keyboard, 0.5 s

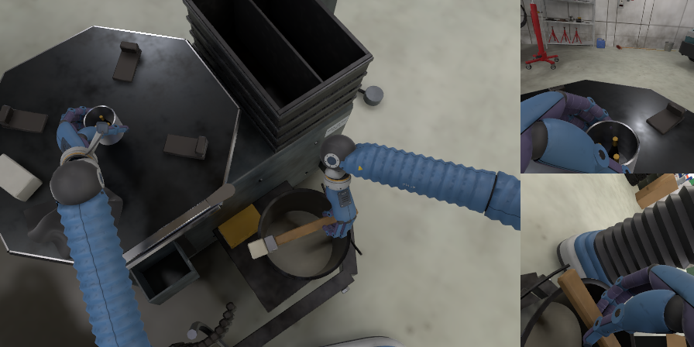R 201 1108 277, -22 97 -10, 43 0 -90, 23, tips 14 26 145, 22 64 142, 5 64 143, -11 60 138. L -338 841 429, 31 68 66, 90 0 -43, 72, tips 15 2 145, 23 -84 143, 6 -87 143, -11 -84 137. Camera 1405, 1 94 34, 100 -1 0

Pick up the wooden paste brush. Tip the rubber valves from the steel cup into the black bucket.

R> d16 r44 w3 x15 L> d14 r43 s6 x17
